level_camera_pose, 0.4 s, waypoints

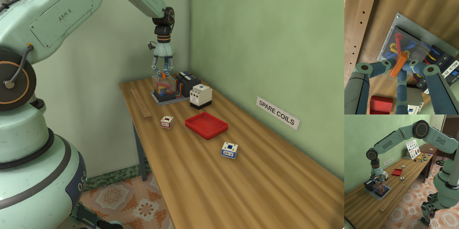R -52 342 966, -4 100 1, 95 4 31, 8, tips 0 -20 146, 8 4 144, -6 4 145. Base. Camera 462, -2 51 86, 100 5 0
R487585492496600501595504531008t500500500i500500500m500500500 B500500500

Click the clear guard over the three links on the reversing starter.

R487589492496600501595504531000t500519490i497489496m507485492
